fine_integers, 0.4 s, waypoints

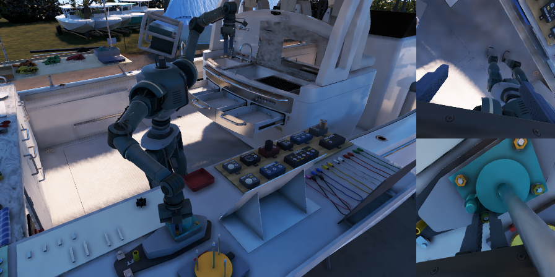R 374 -657 93, 0 0 -100, 83 55 0, 12. L 312 276 536, 0 0 -100, 0 -100 0, 110. Base. Camera 689 -1257 865, -27 82 -51, 95 31 0
37376,-65733,9268,14874,27628,46,1224,31177,27578,53563,31411,-8,-5,11000,0,0,0

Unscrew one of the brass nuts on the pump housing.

37373,-65745,9280,17488,26051,-3,2223,31186,27586,53559,31412,-1,-4,11000,-13,-10,0
